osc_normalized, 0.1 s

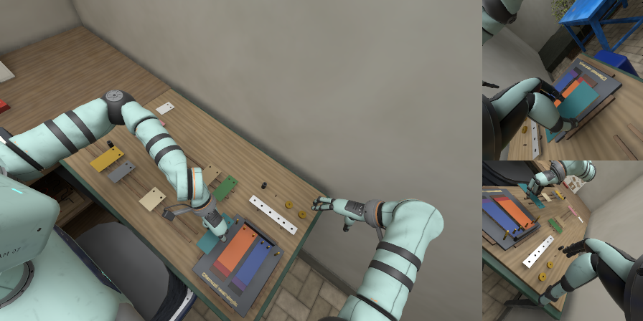R 554 -383 1025, 0 0 -100, 0 100 0, 81, tips 13 -10 103, 18 89 104, 3 90 105. L 334 -153 947, -1 0 -100, 0 100 0, 25, tips 13 -13 104, 13 -64 105, 6 -37 53. Base. Camera 220 -240 1599, 47 24 -85, 61 -79 11

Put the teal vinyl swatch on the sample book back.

[0.000, 0.000, 0.000, 0.000, 0.000, 0.000, -1.00, 0.000, 0.000, 0.000, 0.000, 0.000, 0.000, 0.000, 0.000, 0.000, 0.037, -0.136, 0.012, 0.000, 0.000, 0.000, 0.76, 0.000, 0.000, 0.000, 0.000, 0.000, 0.000, 0.000, 0.000, 0.000, 0.000, 0.000, 0.000]
